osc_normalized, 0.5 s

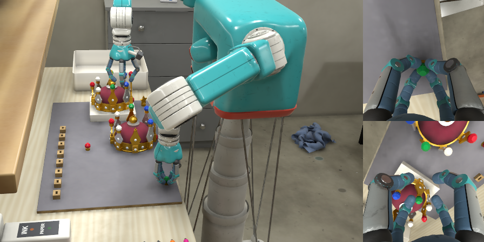R 363 -179 202, -1 1 -100, 99 -16 -2, 42, tips 0 -27 123, 27 0 123, 0 28 123, -27 0 123. L 265 203 33, 0 1 -100, -87 -50 0, 12, tips 0 12 122, 13 0 123, 0 -13 123, -12 0 123. Base. Camera 485 1356 819, -19 -87 -45, -98 19 5

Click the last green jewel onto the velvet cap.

[-0.166, -0.625, 0.256, 0.005, -0.002, -0.014, 0.34, 0.000, 0.000, 0.000, 0.000, 0.000, 0.000, 0.000, 0.000, 0.000, 0.000, 0.000, 0.000, 0.174, -0.470, 0.311, 0.000, 0.000, 0.000, 1.00, 0.000, 0.000, 0.000, 0.000, 0.000, 0.000, 0.000, 0.000, 0.000, 0.000, 0.000, 0.000, 0.000, 0.000, 0.000]
